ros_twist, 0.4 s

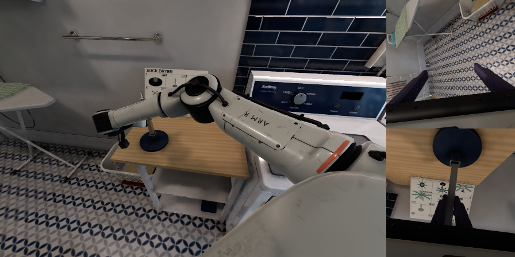R 710 -130 81, 64 -54 -55, 65 76 0, 19. L 382 538 209, 68 20 -71, -51 -56 -65, 128. Base. Camera 142 -43 483, 64 -39 -67, -52 -85 0

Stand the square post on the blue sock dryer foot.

right_twist: {linear: {x: -0.001, y: 0.001, z: -0.032}, angular: {x: 0.00, y: 0.00, z: 0.00}}
right_gripper: {position: 0.000}
left_twist: {linear: {x: 0.000, y: 0.000, z: 0.000}, angular: {x: 0.00, y: 0.00, z: 0.00}}
left_gripper: {position: 0.128}
cmd_vel: {linear: {x: 0.000, y: 0.000}, angular: {z: 0.000}}
